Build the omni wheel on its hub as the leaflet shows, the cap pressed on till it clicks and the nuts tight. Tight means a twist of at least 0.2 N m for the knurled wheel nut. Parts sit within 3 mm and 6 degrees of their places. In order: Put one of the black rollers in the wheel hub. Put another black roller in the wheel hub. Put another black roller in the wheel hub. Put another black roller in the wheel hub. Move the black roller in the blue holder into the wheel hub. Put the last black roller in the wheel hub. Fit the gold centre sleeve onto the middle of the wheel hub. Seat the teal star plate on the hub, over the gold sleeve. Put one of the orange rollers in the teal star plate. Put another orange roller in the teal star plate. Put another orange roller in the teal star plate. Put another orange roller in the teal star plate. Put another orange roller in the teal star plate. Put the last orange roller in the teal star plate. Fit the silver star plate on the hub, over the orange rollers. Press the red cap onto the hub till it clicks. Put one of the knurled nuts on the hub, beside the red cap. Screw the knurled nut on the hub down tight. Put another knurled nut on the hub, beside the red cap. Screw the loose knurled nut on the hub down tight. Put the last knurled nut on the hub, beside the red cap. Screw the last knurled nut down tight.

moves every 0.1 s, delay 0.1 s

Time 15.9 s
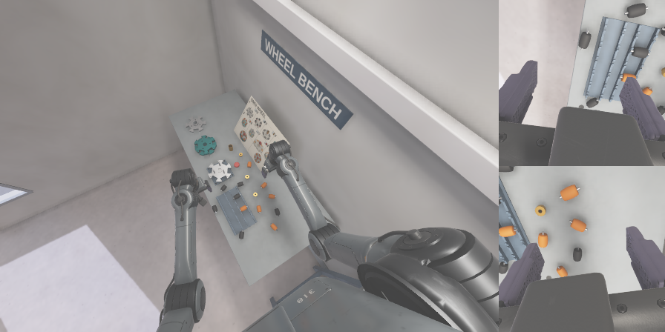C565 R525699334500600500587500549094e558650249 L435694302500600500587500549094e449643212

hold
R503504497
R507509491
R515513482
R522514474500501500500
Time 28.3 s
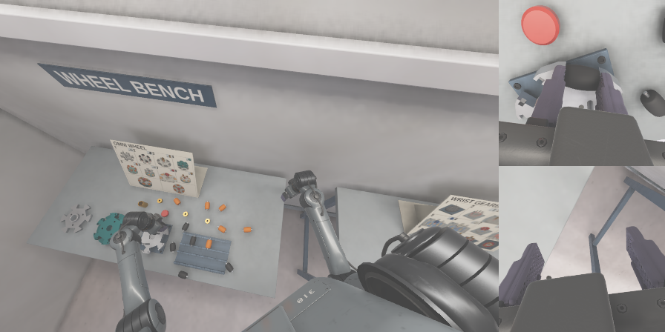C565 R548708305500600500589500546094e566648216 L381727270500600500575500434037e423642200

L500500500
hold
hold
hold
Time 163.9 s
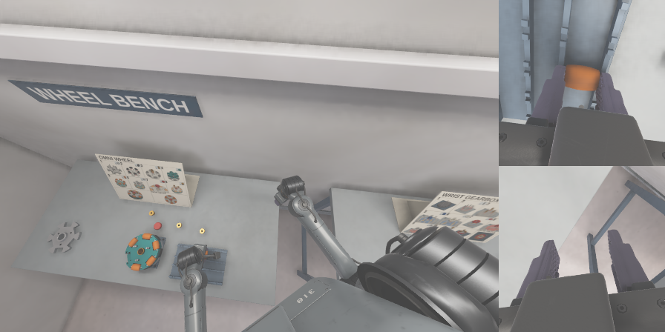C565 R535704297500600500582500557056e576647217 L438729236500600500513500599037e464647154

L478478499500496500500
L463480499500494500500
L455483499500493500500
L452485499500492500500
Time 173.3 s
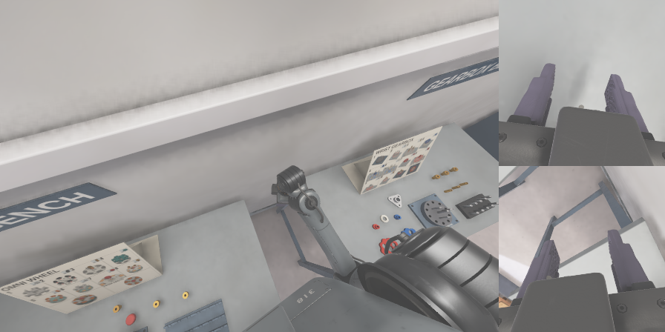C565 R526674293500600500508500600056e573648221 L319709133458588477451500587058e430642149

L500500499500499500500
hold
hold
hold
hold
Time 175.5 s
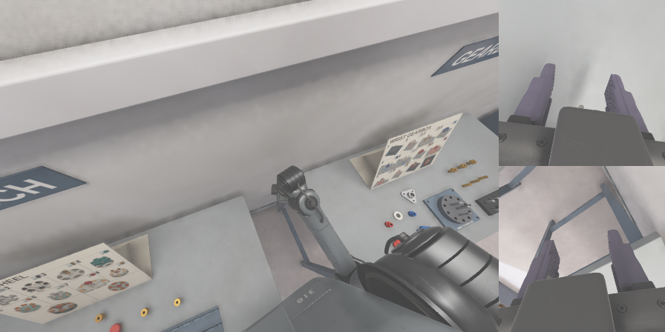C565 R526675293500600500508500600056e573648221 L319684132458588476451500587058e431643151

R500522500e501520500 Le495521506
R500522500e501520500 Le495521506
R500521500e500520500 Le494520506
R500519500e500520500 Le494520505
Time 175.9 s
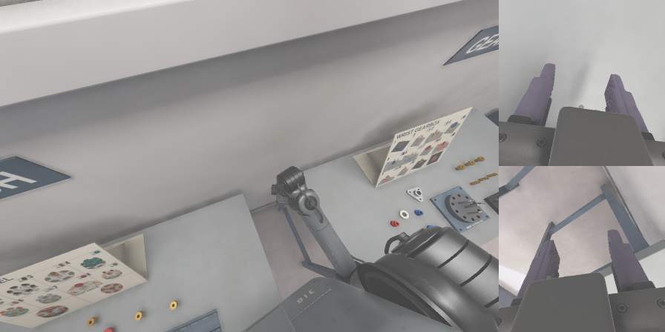C565 R526676293500600500508500600056e573648221 L319675132458588476451500587058e430643154

R500518500e499520500 Le493520506
R500518500e499520500 Le493520506
R500516500e499520501 Le492519506
R500514500e500519501 Le493517506
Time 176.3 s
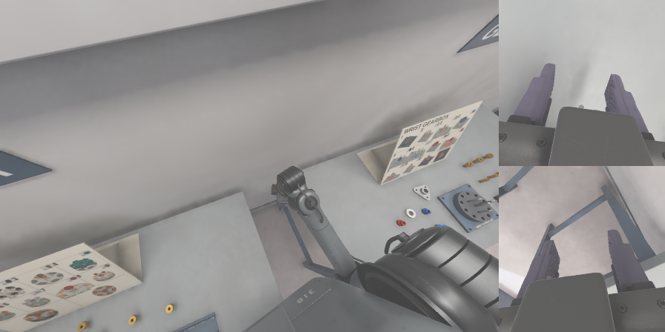C565 R526675293500600500508500600056e573648221 L319666132458588476451500587058e427643156

R500513500e500515501 Le494514504
R500512500e500511500 Le495510503
R500510500e500509500 Le496508502
R500508500e500507500
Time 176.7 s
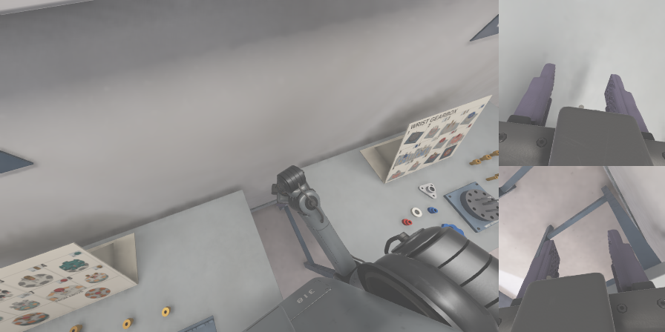C565 R526674293500600500508500600056e573649221 L319660132458588476451500587058e424643159

R500505500e500505500 L500502500
R500503500e500503500
hold
L500500500
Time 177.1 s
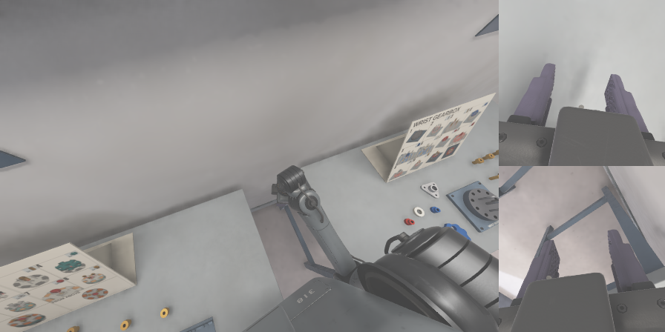C565 R526674293500600500508500600056e573648221 L319657132458588476451500587058e423643159

hold
hold
L491504497499500501500
L481507493499500503500
L470510489498500504500
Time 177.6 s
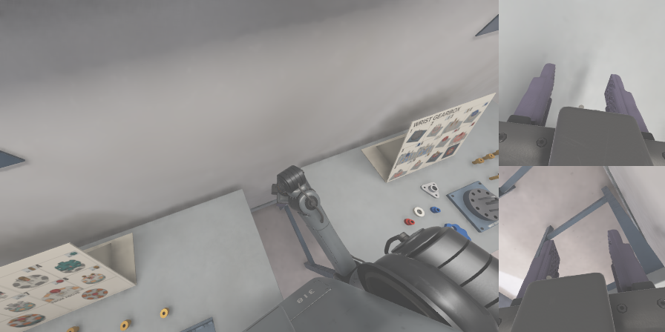C565 R526674293500600500508500600056e573648221 L317658132458587476451500587058e423642158

L461513487497500505500
L457515485496500506500
L456516485496499506500
L457516485497500506500
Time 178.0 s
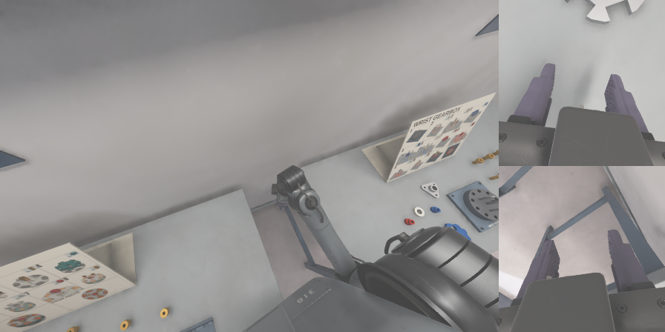C565 R526674293500600500508500600056e573648221 L302663126452583472450500587058e416636148

L459514486497500507500
L468510490497500505500
L479507493498500503500
L489504496
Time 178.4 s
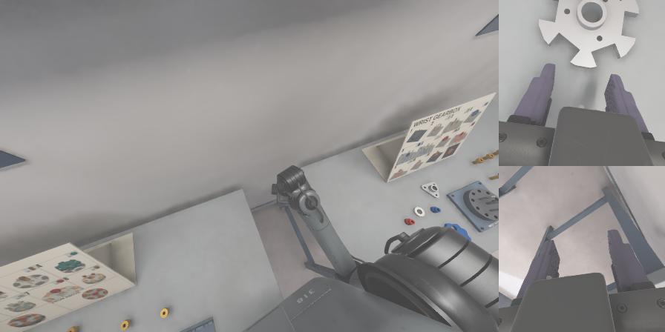C565 R526674293500600500508500600056e573648221 L285669121446578468450500586058e405626145

L497501499500500501500
hold
hold
hold
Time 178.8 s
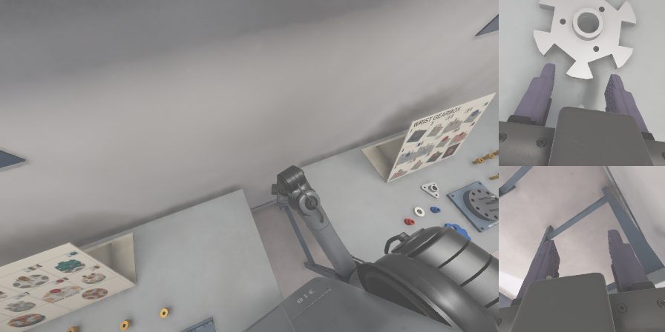C565 R526674293500600500508500600056e573648221 L282670120445577468450500586058e402624145

L496507498
L493515497
L491519496
L491520495500500501500
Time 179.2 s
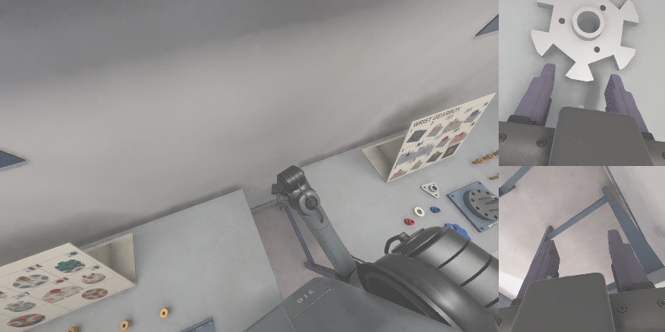C565 R526674293500600500508500600056e573648221 L281673119445577468450500586058e400623146

L494517496
L497513498
L498507499
hold
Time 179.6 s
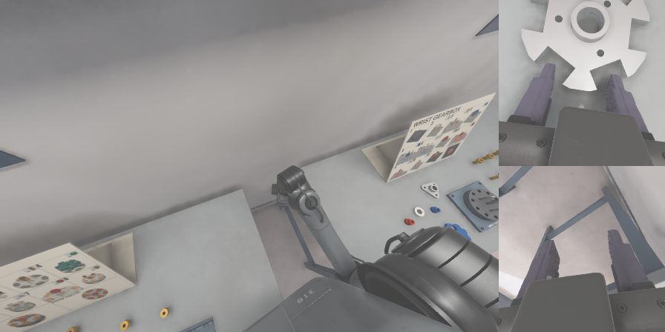C565 R526674293500600500508500600056e573648221 L277681117444576468450500586058e396620148

L500500500
L501500500500500500470
hold
hold
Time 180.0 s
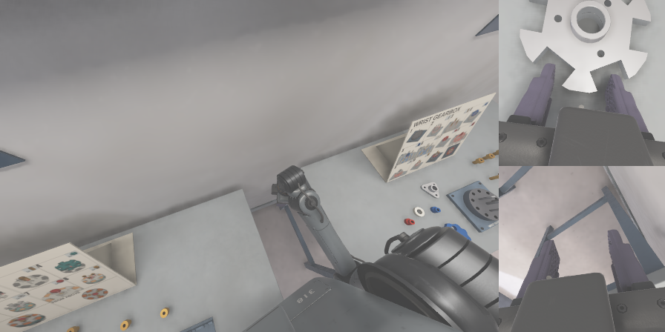C565 R526674293500600500508500600056e573648221 L277682117444576468450500586058e395619148

hold
hold
hold
hold
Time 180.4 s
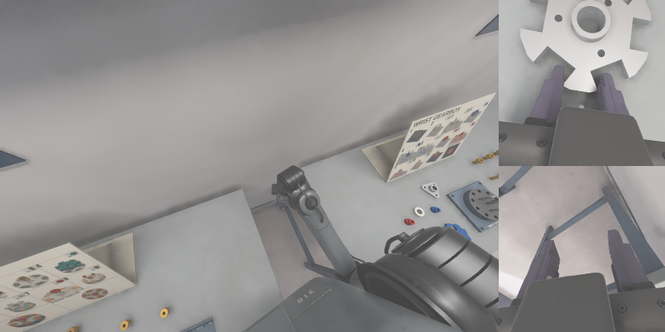C565 R526674293500600500508500600056e573648221 L277682117444576468450500586039e395619148

hold
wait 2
L509501504502500497500
L519501507503500494500
L527502509504500492500
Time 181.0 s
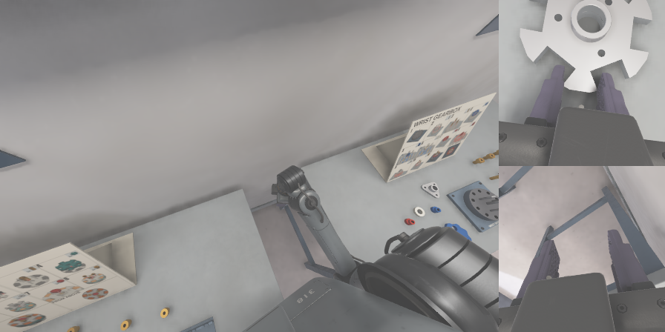C565 R526674293500600500508500600056e573648221 L280682119446578469450500586039e397620148

L529502510505500492500
L530502510505500491500
L530502510505500491500e514512501
L530502510506500490500
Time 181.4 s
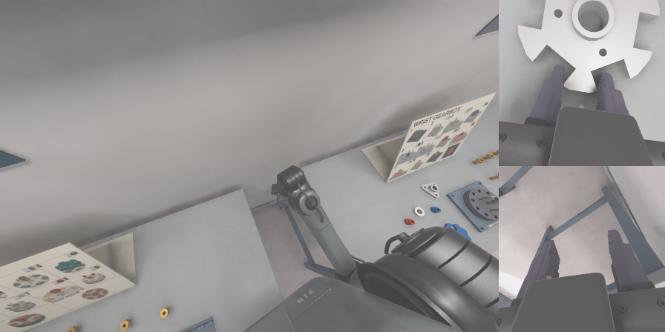C565 R526674293500600500508500600056e573648221 L292682123456586475450500586039e405628147

L530502510506500490500
L530502511505500491500
L530502511505500491500
L530503511506500490500
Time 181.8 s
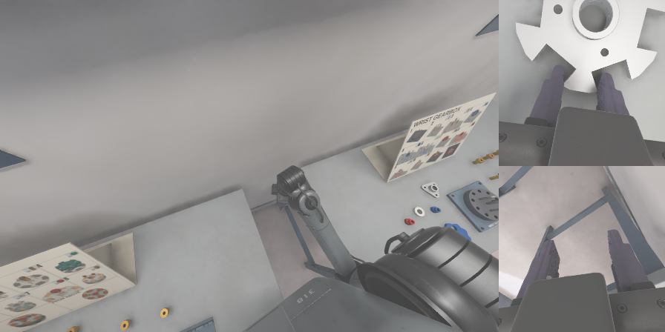C565 R526674293500600500508500600056e573648221 L305682127468593482450500587039e410633150

L530503511506500490500
L530502512505500491500
L530503511505500491500
L527503510505500492500
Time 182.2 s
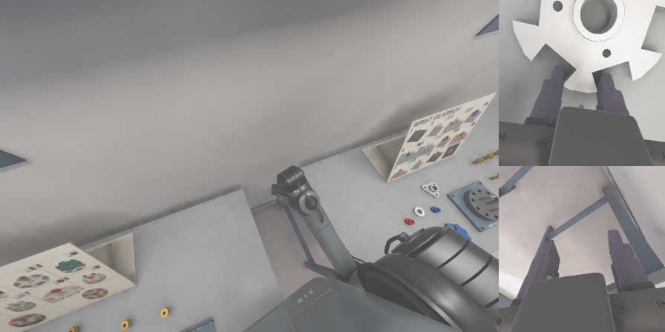C565 R526674293500600500508500600056e573648221 L318683131481598489450500587039e414638158

L522502508504500493519
L514502505502499495500
L505502502
hold
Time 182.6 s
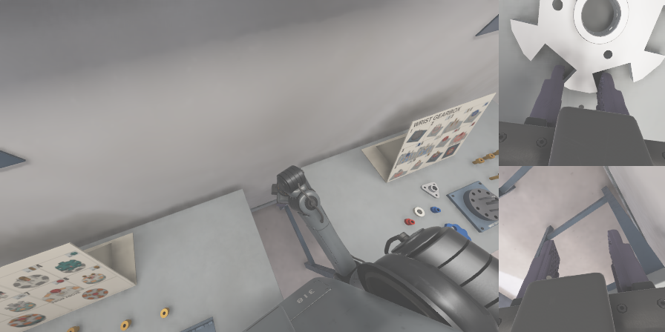C565 R526674293500600500508500600056e573648221 L326683134489599494450500586044e415640164

hold
L499499500
hold
hold
L501493500502500498500
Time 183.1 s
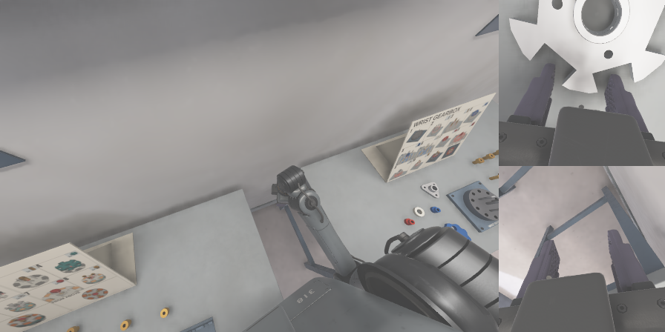C565 R526674293500600500508500600056e573648221 L326684134489599494450500586058e415640164

L500486500503500495504
L495481499504496493500
L491480496504491493500
L487485493503487496500
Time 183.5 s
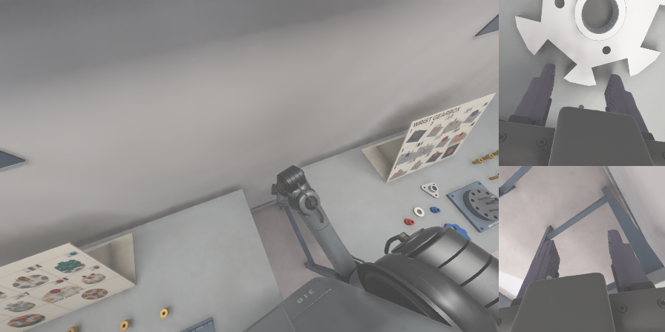C565 R526674293500600500508500600056e573648221 L326679134496600498448500585058e410637165

L485491492501485498500
L484495491500484499500
L483496491500484500500
L483497492500485501500
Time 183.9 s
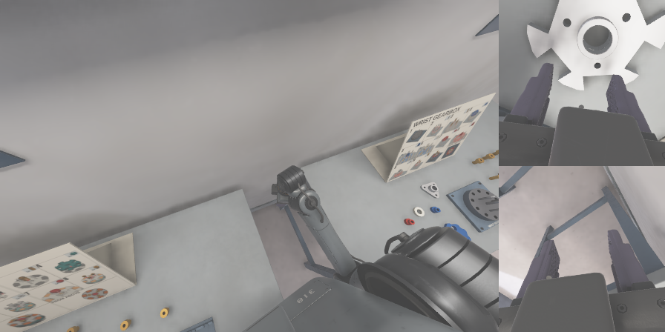C565 R526674293500600500508500600056e573648221 L320674131501600500433500574062e402631161

L484498492500486501500
L489502494500489500500
L493505496500493500500
L497504498
